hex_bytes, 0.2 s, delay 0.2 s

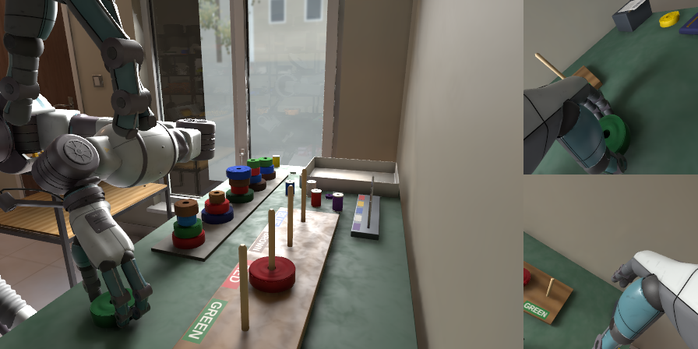R -174 32 315, 0 100 0, 94 0 -34, 119, tips 21 -14 152, 30 130 154, 6 130 155. L -259 372 485, 0 100 0, -82 0 57, 73, tips 21 -10 153, 30 -103 154, 5 -104 155. Base. Camera 1246, 0 29 96, 100 1 0

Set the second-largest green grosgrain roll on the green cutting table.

8008008008008008000008008008008008008008008008007158446C17FE7FF7C638A80082C8008007B58008007C2800800800800
